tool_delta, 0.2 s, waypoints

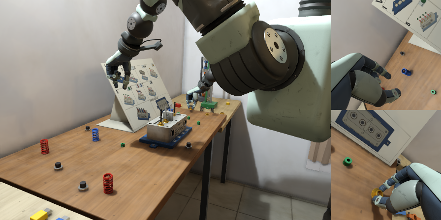R 142 318 1192, -6 100 -8, -74 0 67, 4, tips 13 27 105, 13 50 106, 6 37 56, -9 35 50. L -139 133 742, 1 100 0, 81 -1 -59, 13, tips 12 -21 104, 13 -57 106, 5 -36 62, -8 -33 55. Base. Camera 350, 1 27 96, 100 -3 0

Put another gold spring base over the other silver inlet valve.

R546482475500500497496t501504499i501496498m500500500r500499500 L500501499500500500500t500500500i500500500m500500500r500500500 B500500500
